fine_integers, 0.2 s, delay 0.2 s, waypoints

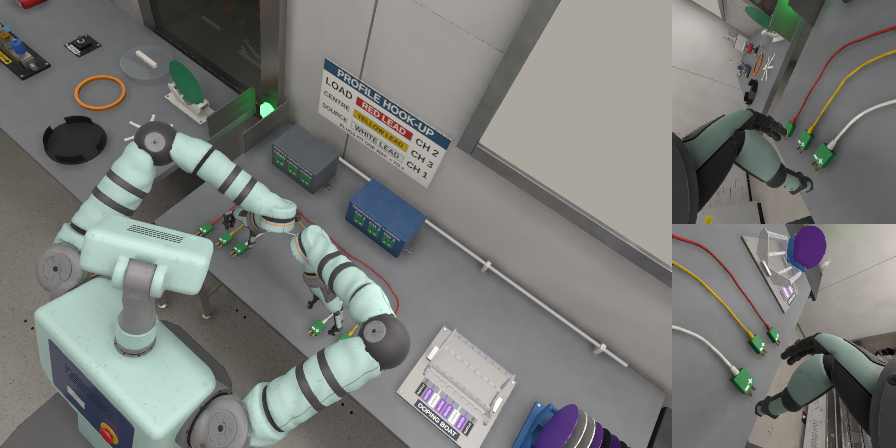R 443 -195 862, -29 3 -96, -11 -99 0, 65, tips 13 0 105, 18 78 106, 3 79 105. L 473 104 862, -29 3 -96, -11 -99 0, 65, tips 13 0 105, 18 -78 106, 3 -79 105. Base. Camera 93 -355 1900, 47 24 -85, 62 -77 12
44326,-19464,86170,-30873,1711,4622,6543,1281,26,10464,1772,7770,10559,345,7886,10526,47307,10357,86208,-30880,1636,4608,6529,1290,-32,10466,1775,-7768,10560,345,-7874,10525,0,0,0

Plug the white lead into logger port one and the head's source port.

44523,-19392,84654,-30790,1628,4687,3757,1377,2152,10355,1769,6255,10553,345,6686,10526,47371,10423,84695,-30932,1665,4562,3784,1287,-2158,10257,1771,-6352,10454,345,-6674,10525,28,43,0
